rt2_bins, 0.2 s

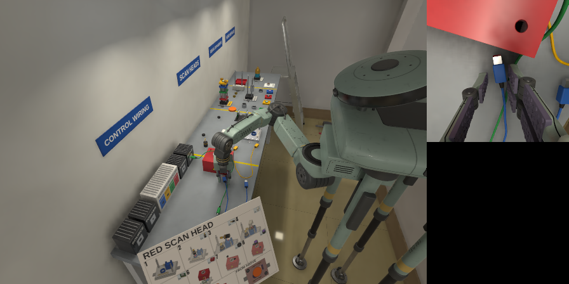R 607 -7 874, 2 -9 -100, -95 -30 0, 30. Base. Camera 376 703 1672, 29 -74 -61, -95 -32 -5

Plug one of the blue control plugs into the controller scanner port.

0 128 128 128 128 128 133 191 128 128 128
